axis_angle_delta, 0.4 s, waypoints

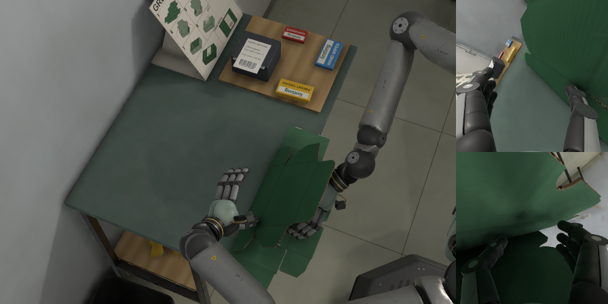R 486 54 831, 55 66 -51, -64 73 26, 85, tips 0 -52 145, 23 50 146, 0 50 147, -23 50 147. L 598 79 913, -15 -88 -45, -50 46 -73, 121, tips 0 69 147, 23 -70 147, 0 -70 147, -23 -70 147. Base. Camera 284 731 2371, 24 -45 -86, -92 -40 -5

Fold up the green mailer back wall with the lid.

right position: 0.0 -0.2 -1.6; rotation: 0.32 0.94 0.11 3.0; gripper: 9.7; thumb: 0.0 -1.2 -0.1; index: 0.0 0.0 0.0; middle: 0.0 -0.1 0.0; ring: 0.0 -0.1 0.0
left position: 4.9 1.4 -0.5; rotation: -0.71 0.65 -0.28 4.9; gripper: 9.2; thumb: 0.0 -2.0 0.3; index: 0.0 1.2 0.3; middle: 0.0 1.1 0.3; ring: 0.0 1.1 0.3
base: 0.0 0.0 0.0
